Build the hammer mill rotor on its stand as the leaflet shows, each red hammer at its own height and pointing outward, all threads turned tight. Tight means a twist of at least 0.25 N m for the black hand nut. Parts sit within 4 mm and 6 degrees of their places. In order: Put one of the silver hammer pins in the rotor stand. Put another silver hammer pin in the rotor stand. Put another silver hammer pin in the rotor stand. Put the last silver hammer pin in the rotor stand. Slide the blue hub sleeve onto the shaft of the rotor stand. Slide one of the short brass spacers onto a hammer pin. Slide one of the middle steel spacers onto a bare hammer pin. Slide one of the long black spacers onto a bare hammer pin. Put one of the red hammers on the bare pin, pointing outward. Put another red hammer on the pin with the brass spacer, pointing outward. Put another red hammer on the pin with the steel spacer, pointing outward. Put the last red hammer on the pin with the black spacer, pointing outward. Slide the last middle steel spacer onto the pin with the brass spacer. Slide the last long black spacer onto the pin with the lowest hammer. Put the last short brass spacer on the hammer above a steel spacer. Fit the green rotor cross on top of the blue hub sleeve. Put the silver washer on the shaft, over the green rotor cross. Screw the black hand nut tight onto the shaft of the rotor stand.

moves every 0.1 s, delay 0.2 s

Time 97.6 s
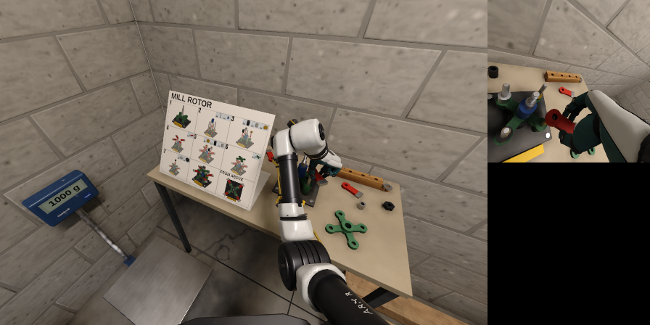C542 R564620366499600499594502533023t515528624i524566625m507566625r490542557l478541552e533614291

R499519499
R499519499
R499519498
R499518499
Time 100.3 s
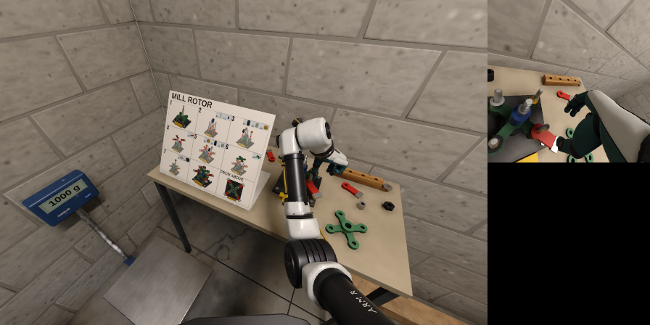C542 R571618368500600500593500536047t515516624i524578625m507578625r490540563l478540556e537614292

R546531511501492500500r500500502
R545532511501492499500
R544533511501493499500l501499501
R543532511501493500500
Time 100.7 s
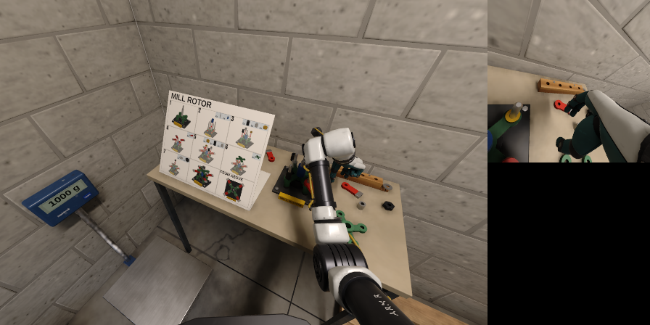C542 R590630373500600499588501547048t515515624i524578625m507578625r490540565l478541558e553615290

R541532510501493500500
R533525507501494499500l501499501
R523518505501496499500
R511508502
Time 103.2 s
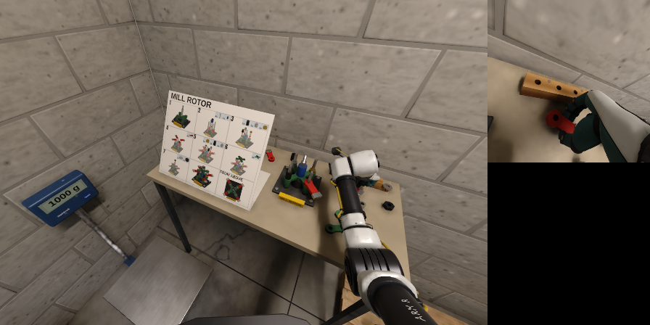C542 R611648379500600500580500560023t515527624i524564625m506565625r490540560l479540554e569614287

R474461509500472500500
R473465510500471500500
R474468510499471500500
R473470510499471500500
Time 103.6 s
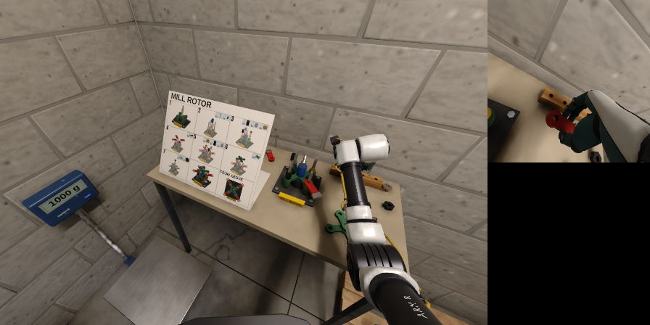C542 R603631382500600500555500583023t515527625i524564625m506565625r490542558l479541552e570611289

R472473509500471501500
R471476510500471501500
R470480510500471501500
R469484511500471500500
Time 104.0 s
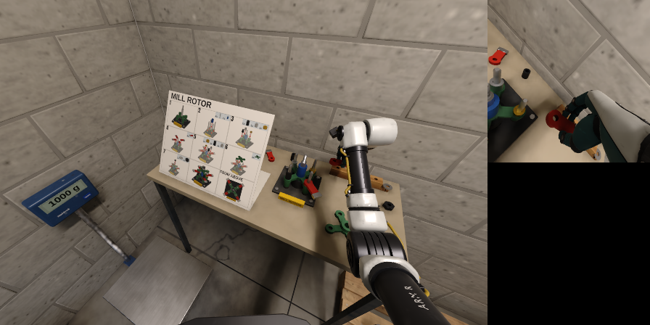C542 R592620387501600499518501598023t515527625i524564625m506565625r490542558l479541552e570606294

R472490510500474500500
R476494508500479500500
R484497504500487500500
R492497501
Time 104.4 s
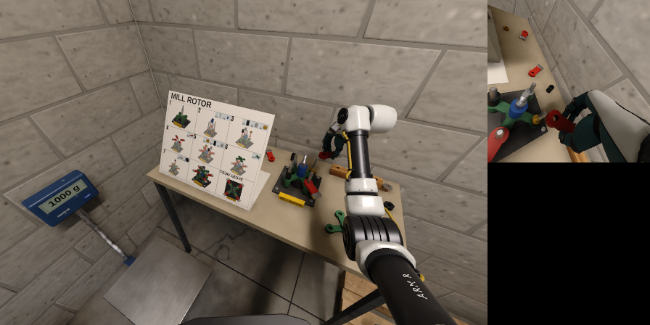C542 R581615391501600499478501598023t515527625i524564625m506565625r490542558l479541552e567600300

hold
hold
R499500499501501498500
R499503499502502496500
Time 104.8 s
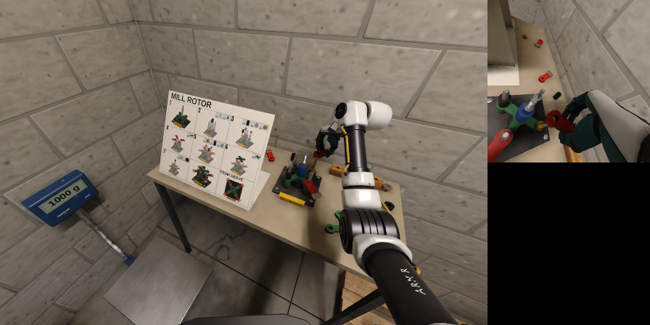C542 R577614393501600499467501594023t515527625i524564625m506565625r490542558l479541552e566598302

R498504498
R499504498501501497500
R499505499
R499506499
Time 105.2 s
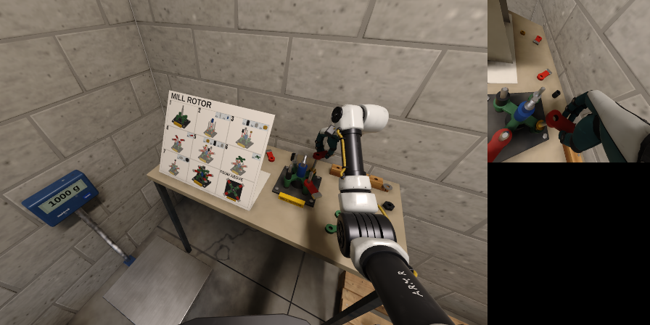C542 R577616393505600500469501595023t515527625i524564625m506565625r490542558l479541552e565600301

R499508499
R499510498
R499515498
R499519499t501507498m500496498r500501499
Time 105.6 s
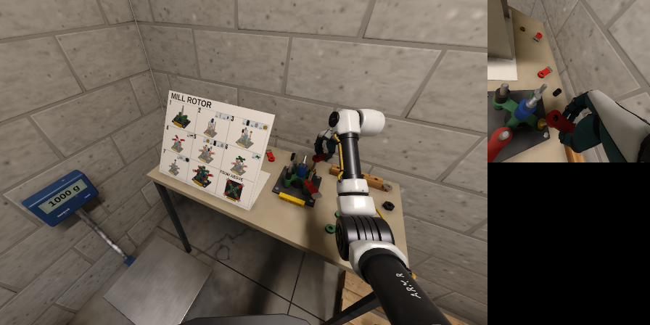C542 R577620393506600501469501595023t515527625i524564625m506565625r490542558l479541552e564601300

R499521499
R499521499
R499515499
R499508499
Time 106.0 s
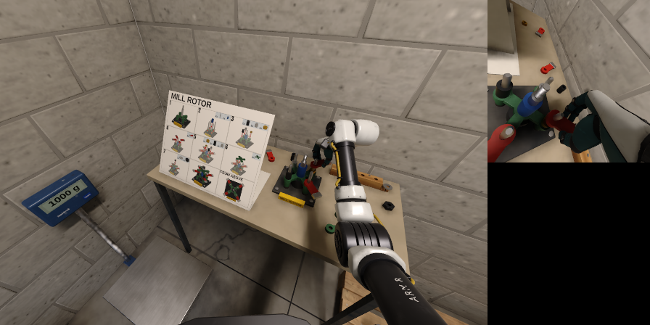C542 R577629393506600500469501595022t515527624i524564625m506565625r490542557l479541552e564604298

R499503498
hold
hold
R499497499
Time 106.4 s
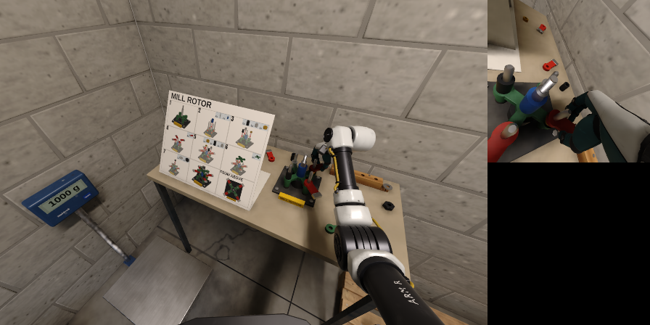C542 R577633393506600501469501595022t515527624i524564625m506565625r490543557l479541552e564606296

hold
hold
Rt500504499i500498500m500498499
R498495499t500501500i500499500m500499500
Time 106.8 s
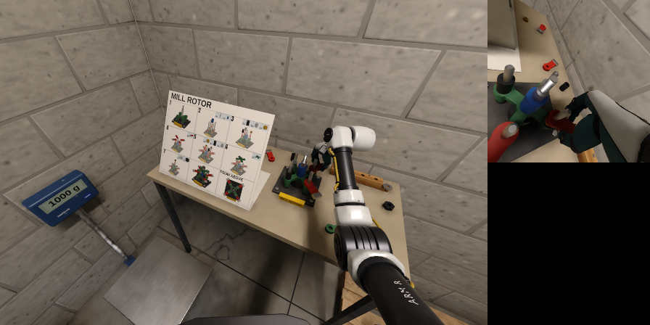C542 R577633393506600501469501595022t515527624i524564625m506565625r490543557l479541552e564606296

R498488499t500498500i500502500m500502500
R498479499t500496500i500504500m500504500
R499470499t500491500i500510500m500510500r500499502l500499501
R500466498t500483500i500519500m500519500r500498503l500499504
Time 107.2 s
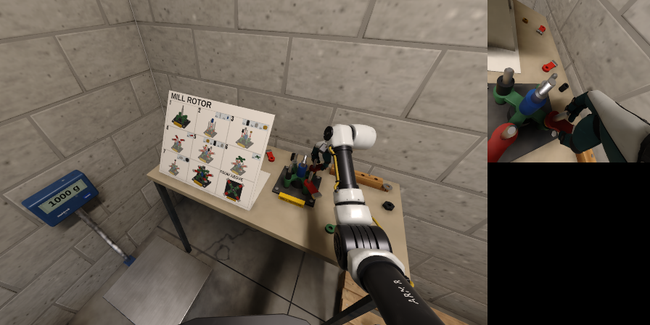C542 R577630393506600501469501595024t515526624i524565625m506565625r490543557l479541552e564606297

R505470494500495501500r500497504l500499503
R512479490500489502500r500497504
R520495485500484502500l500500502
R523508482499481502500r500500502
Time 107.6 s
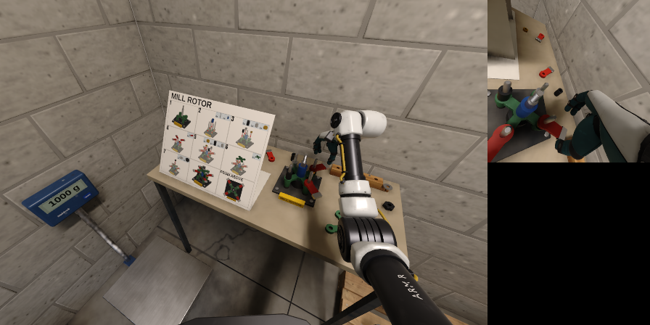C542 R578619392505600501465501594058t515510624i524583625m506584625r490540561l478540555e566602299

R519514483499483502500r500500502
R513510488499487502500l500500502
R506504494500493501500r500501502
Rl501499502
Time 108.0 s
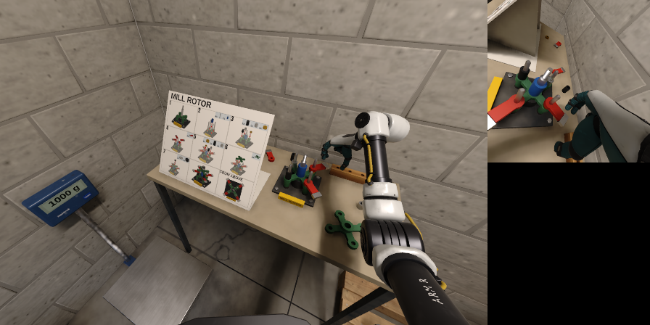C542 R586622386502600501444500583062t515508624i524585625m506585625r490539564l478540557e576600296

R499498499r500501502
hold
hold
hold
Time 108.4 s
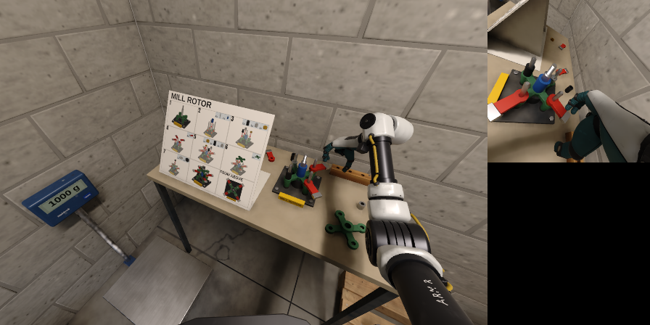C542 R587623385502600501441500581062t515508624i524585625m506585625r491540566l479539559e578599295

B501500501
B505499508
B514497522
B524495538
B532494550
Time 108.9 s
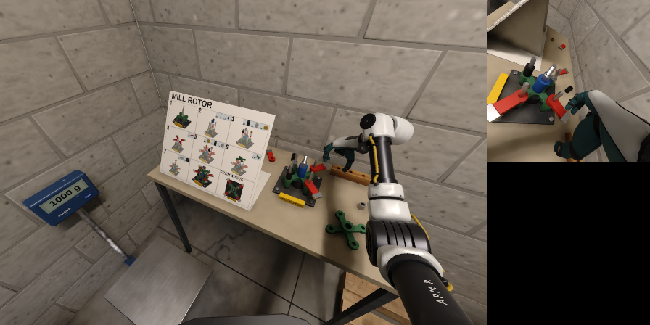C542 R588623385502600501441500581062t515508624i524585625m506585625r491540566l479539559e578599296

R499502505499500500500 B538494559
B540494562
R497497499 B539494561
B535495555
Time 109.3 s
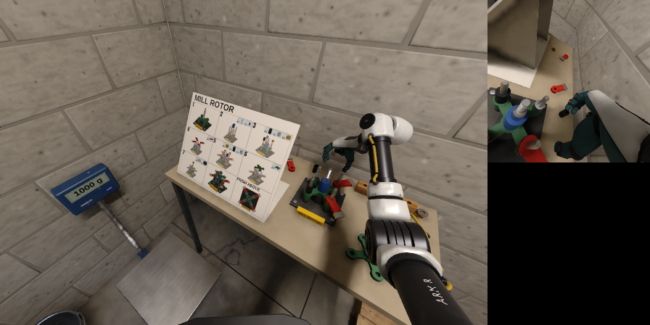C542 R587624386501600501441500581062t515508624i524585625m506585625r491540566l479539559e577599297

B529496546
B520497532
B510498517
hold
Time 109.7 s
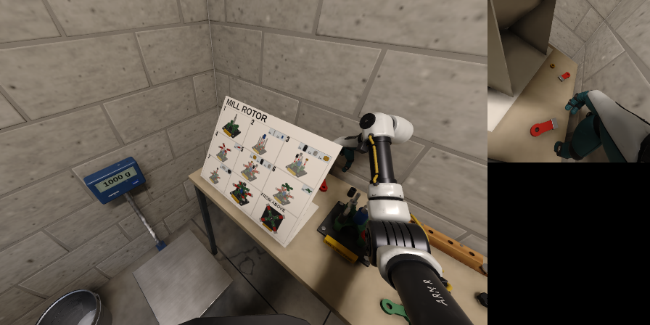C542 R587623384502600501441500581062t515508624i524585625m506585625r491540566l479539559e578599294

hold
hold
hold
hold
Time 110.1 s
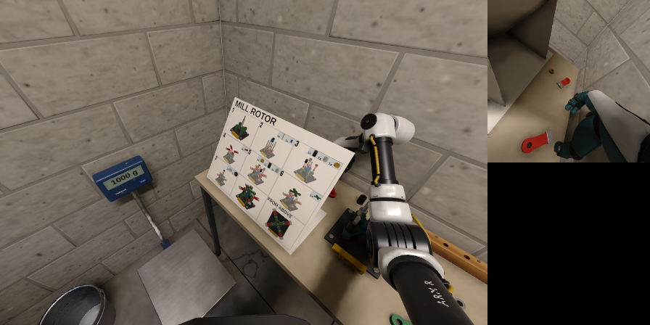C542 R587623384502600501441500581062t515508624i524585625m506585625r491540566l479539559e579600295

hold
hold
hold
hold
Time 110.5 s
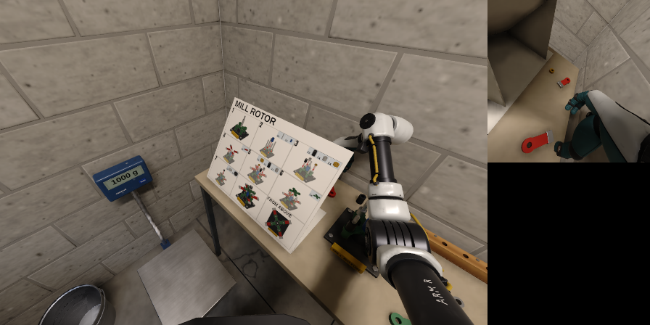C542 R587623385501600501441500581062t515508624i524585625m506585625r491540566l479539559e578599295

hold
R499500499t500499500i500501500m500501500
R500511497500499500500t500493500i500508500m500508500
R502526495500497500500
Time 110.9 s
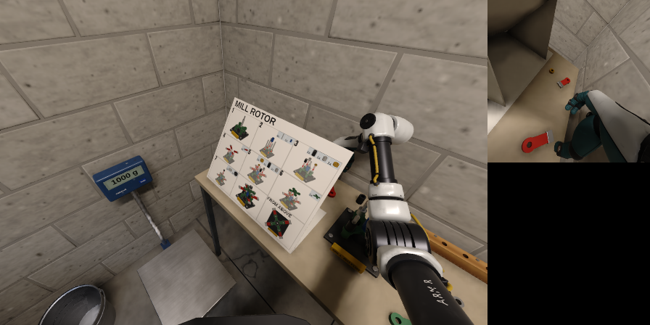C542 R587623385501600501441500581062t515508624i524585625m506585625r491540566l479539559e578599296

R504541493500495501500t500494500
R505547493500494501500
R505543493499494501500
R504530496500495500500
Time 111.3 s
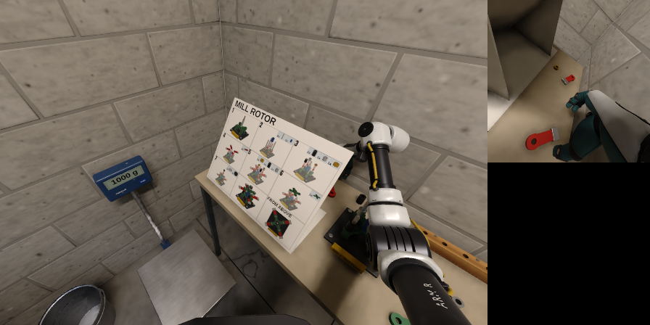C542 R588633384501600501438500578076t515502624i524592625m506593625r491540566l479539559e579602293

R501514497500497500500
R499503498
hold
hold
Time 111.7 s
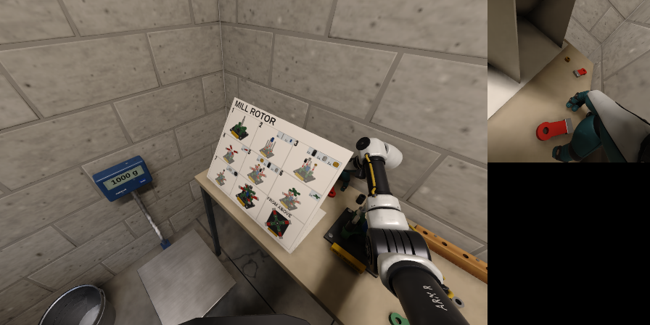C542 R590647382500600500433500574077t515501624i524593625m506593625r491540566l479539559e578603293

R499504497t500506500i500493500m500494500
R499510496t500513500i500487500m500488500
R498512496500499500500i500487500m500488500
R498510498t500511500i500488500m500488500
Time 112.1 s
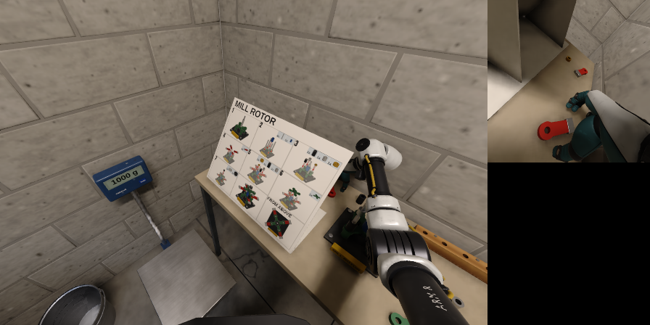C542 R590648382500600500433500574071t515503624i524589625m506590625r491540566l479539559e579603293

Rt500511500i500488500m500488500
R499501499t500510500i500488500m500488500
Rt500509500i499488500m500502500
Rt500499500i499500500m500500499
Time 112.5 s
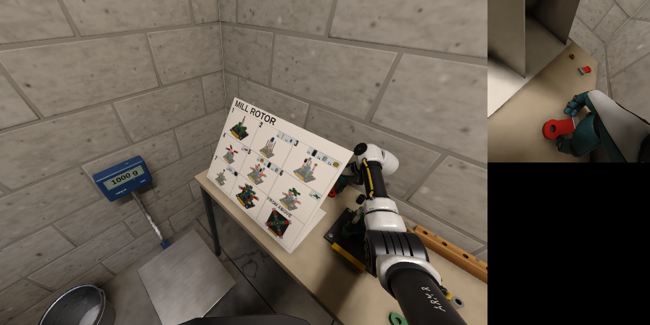C542 R590652381500600500432500573041t515518624i524573625m506575625r491540566l479539559e578604292

Rt501503499i499502499m500498499r499501498l500501499
Rt500504499i500500499m500493499r500500497l500500497
Ri500498500
Rr500500497l500500497
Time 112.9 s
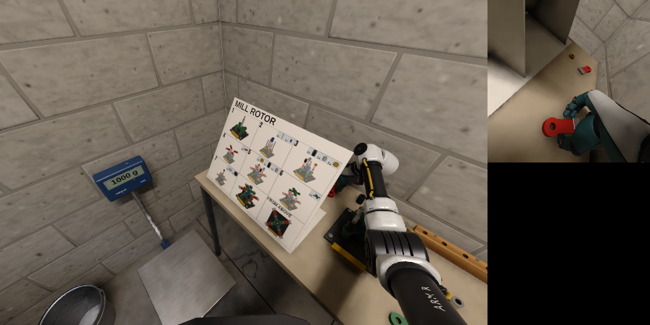C542 R590652381500600500432500573036t515521624i523569625m507574625r490540565l479539559e578603292

Rm500497500
Ri500499500
Rt501504500r500501498l500501499
Ri500498500m500498500
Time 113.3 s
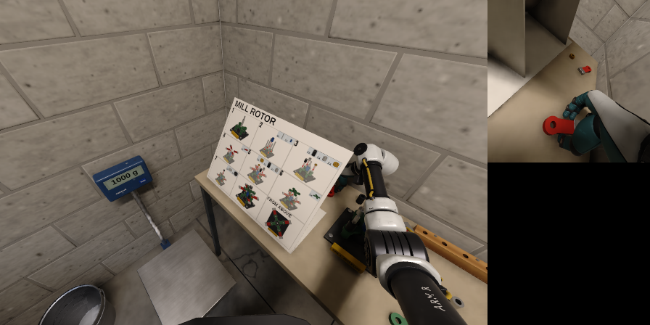C542 R590653381500600500432500573031t515522624i523566625m507570625r490540562l479539556e578604292

Rm500497500
Rt500503500i500498500
Rt500504500i500498500m500497500
Rt500504499
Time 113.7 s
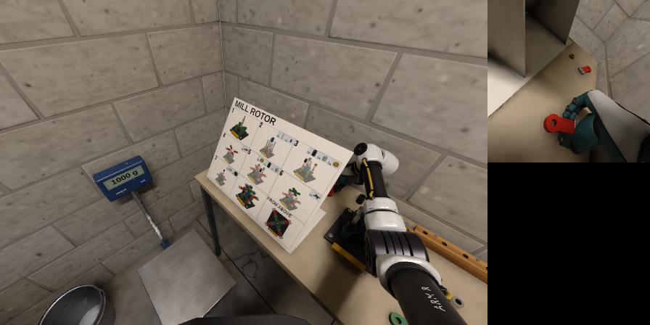C542 R590652381500600500432500573027t515524624i523565625m507568625r490541561l478540555e578604292

R498499498501501500500t500505499i500498500m500497499
Ri500498500m499496499
Rt500505499
Rt501506499i500498499r500501499
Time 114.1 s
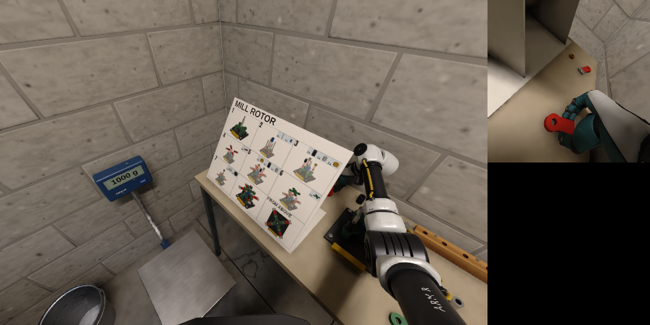C542 R590652381500600501433500574025t515525624i523563625m507567625r490541560l478540555e578604292

Ri500497499m500496499l501500499
Rt501507499r500501498
R499497499m500496499l500501498
R499488498499500499500
R499475496499499499500t501507499r499500499
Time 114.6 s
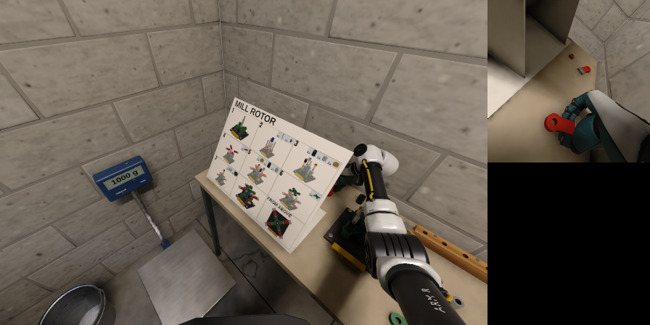C542 R590652381500600501433500574024t515525624i524562625m506566625r490542559l479540554e578604292

R500460489500496499500
R501451479501493500500
R503448470500488500500
R505450465499484500500
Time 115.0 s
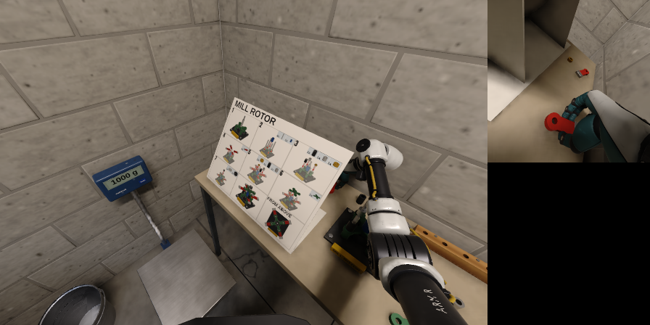C542 R590645379501600500431501572023t515526624i524563625m506566625r490542558l478541553e580604290

R507454463499481500500
R508457461499479500500
R509463458499477501500
R509470456499477501500
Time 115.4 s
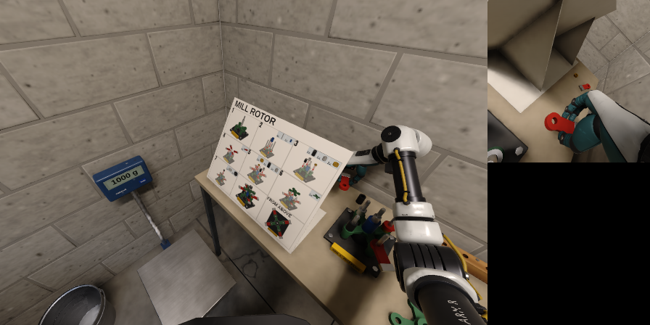C542 R592626367502600500418501557023t516526624i524563625m506566625r490542558l478541553e591602284

R508481462500480500500
R505490472500485500500
R502497485
hold
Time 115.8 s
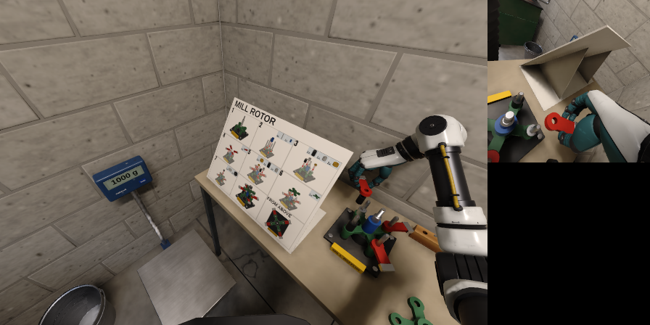C542 R596614351502600500405502531023t516526624i524563625m506566625r490542558l478541553e603596276

hold
hold
hold
R500500498501498501500
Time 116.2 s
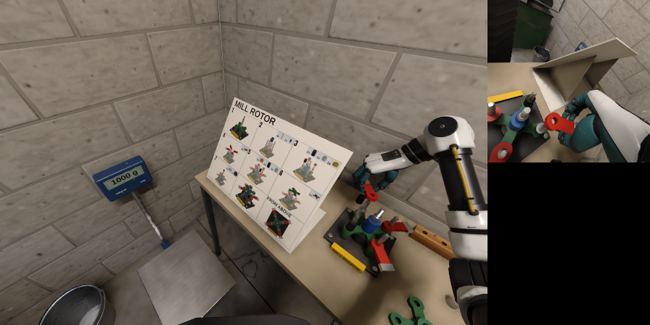C542 R596614348501600500403501524023t516526624i524563625m506566625r490542558l478541553e605595273

R500502497503496501500
R500503497
R499503498502498500500
R499504499t499507498i499497499r500501499
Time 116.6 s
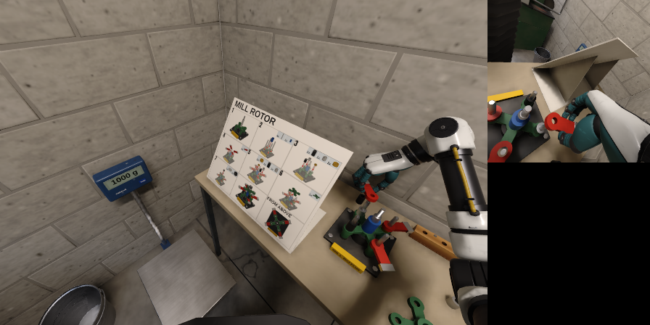C542 R597615348500600502402500522023t516526624i524563625m506566625r490542558l478541553e605595273

R499507499501499500500
R499508499
R499509499
R499511499
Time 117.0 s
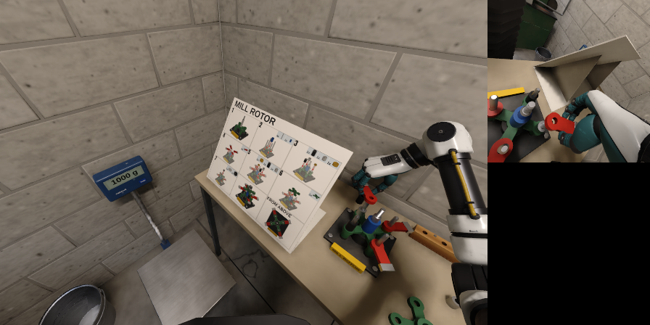C542 R597618348500600503402499520023t515526624i523563625m506566625r490542557l478541553e606596272

R499514499
R498515499
R498514499
R499511498
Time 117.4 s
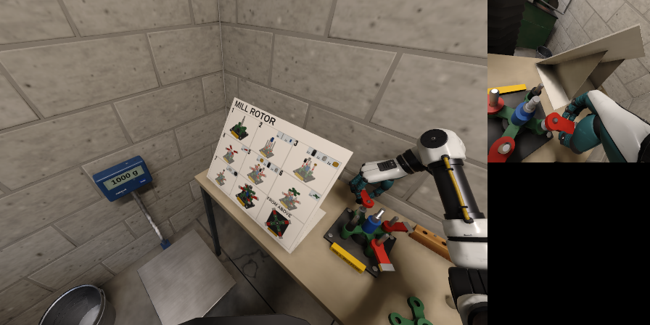C542 R597624348500600504402499520023t515526624i523563625m506566625r490543557l478541553e605598271

R499507498
R499502499
hold
hold
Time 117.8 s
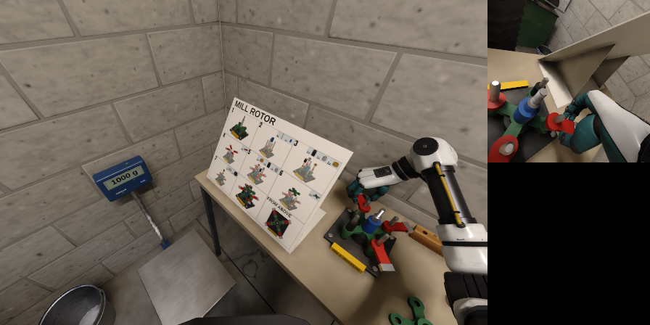C542 R597629347500600504402499520023t515526624i523563625m506566625r490543557l478541553e604600270

hold
R499497499500502500500
R499496499500504500500
hold
